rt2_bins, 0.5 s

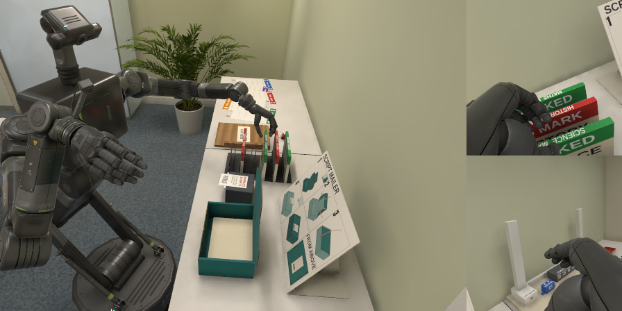R 461 -267 490, 75 33 -57, 62 -66 43, 96, tips 15 -12 123, 21 106 124, 4 106 125, -13 107 122, -28 104 102. L 551 453 192, 27 -27 -93, -92 -35 -16, 27, tips 15 -26 124, 21 -68 125, 4 -68 126, -13 -68 122, -28 -71 109. Base. Camera 827 -668 877, -29 76 -58, 92 38 4

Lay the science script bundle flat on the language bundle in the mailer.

0 128 128 128 128 128 128 0 128 128 128 128 128 128 128 128 128 128 128 128 128 128 128 128 132 128 128 128 128 183 128 128 128 128 128 128 128 128 128 128 128 128 128 128 128 128 128 128
